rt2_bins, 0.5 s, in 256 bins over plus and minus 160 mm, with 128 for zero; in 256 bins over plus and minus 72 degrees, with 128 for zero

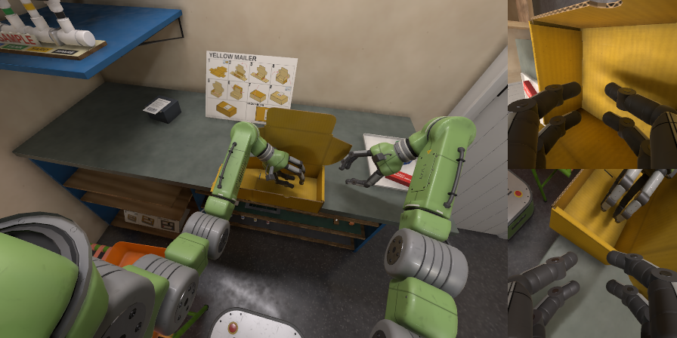R 590 -177 936, 2 60 -80, 77 50 40, 30, tips 18 -23 146, 18 23 147, -18 23 147, -18 -23 146. L 587 -19 859, 2 -72 -70, -2 69 -72, 25, tips 19 20 147, 18 -20 147, -18 -20 147, -18 20 146. Base. Head 14 50. Camera 109 18 1462, 62 16 -77, 24 -97 0

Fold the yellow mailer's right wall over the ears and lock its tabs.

0 122 155 121 91 111 174 193 128 128 128 128 128 128 128 128 128 128 128 128 128 128 128 128 128 128 206 128 128 128 128 128 128 128 128 128 128 128 128 128 128 128 128 128
